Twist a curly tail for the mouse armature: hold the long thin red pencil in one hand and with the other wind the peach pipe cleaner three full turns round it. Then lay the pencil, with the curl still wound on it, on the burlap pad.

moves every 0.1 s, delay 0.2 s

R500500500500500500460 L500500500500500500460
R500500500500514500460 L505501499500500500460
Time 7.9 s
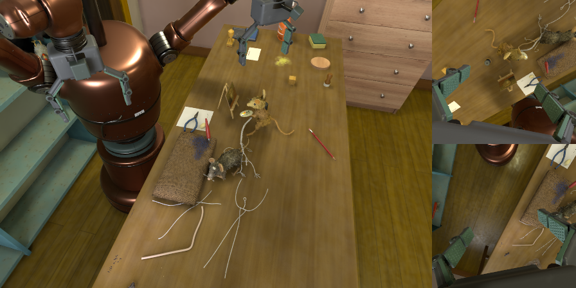C549 R429622383500600500590500544138e351584411 L539620443500600500410500456138e517595519

R500500500500536500460e500501499 L512504498500500500460
R500499500500557500460 L522507496500500500460
R500499501500569500460e499501499 L530509494500501500460
R499499500500573500460 L536511492500501500460e506509484
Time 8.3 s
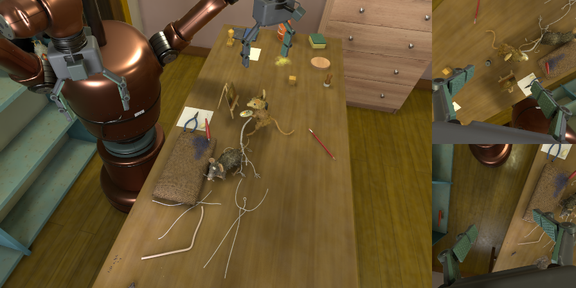C549 R429622383500600500599500516114e351584411 L542621442500600500410500456116e518596518

R499500500500573500460e499500500 L539512492500501500460
R503504493500563499460 L541514492500501499460
R511511483500546497460 L542514492500501499460
R518519471499532494460e507514483 L542514491500501499460
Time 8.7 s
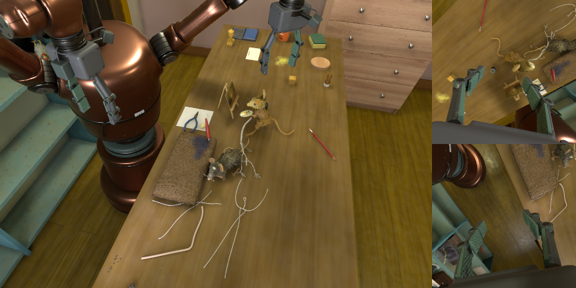C549 R429622382500600500581500441078e351584411 L554625440499600500410499457080e519598512

R523525463498524493460 L542515490500501499460
R526528458498522491462 L541518490500501499460
R527528456498522491500 L539521490
R527528456499522491500 L536525490
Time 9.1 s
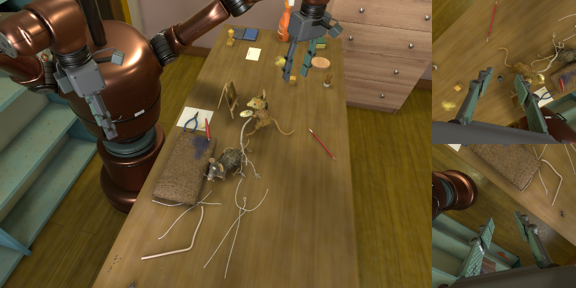C549 R436629372507600498557495418041e355588406 L567630437499600501409500458044e520601503

R527528456499522490500 L532529489
R527528456500522490500 L527533489500501499500
R527528456500522490500 L523536489e506515488
R527527456501522490500 L518539490e508514493
